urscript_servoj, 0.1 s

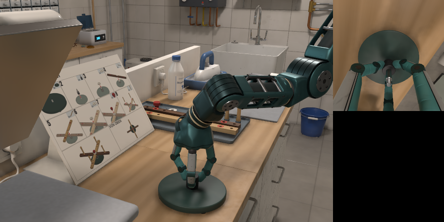R joints -79 33 64 -37 -81 -112, 238 487 45, 0 0 -100, -98 -21 0, 23, tips 0 -19 151, 17 10 151, -17 10 151. Torso joints 773. Base. Camera -286 1013 481, 72 -61 -33, -64 -77 1
servoj([-1.3845, 0.5790, 1.1105, -0.6410, -1.4135, -1.9586])
rq_move(216)
set_thumb([0.000, -0.019, 0.151])
set_index([0.017, 0.010, 0.151])
set_middle([-0.017, 0.010, 0.151])
set_torso([0.773])
set_base([0.000, 0.000, 0.0000])

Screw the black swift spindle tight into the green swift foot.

servoj([-1.3873, 0.5822, 1.1100, -0.6460, -1.4278, -1.9434])
rq_move(238)
set_thumb([0.000, -0.020, 0.151])
set_index([0.017, 0.010, 0.152])
set_middle([-0.017, 0.010, 0.152])
set_base([0.000, 0.000, -0.0001])
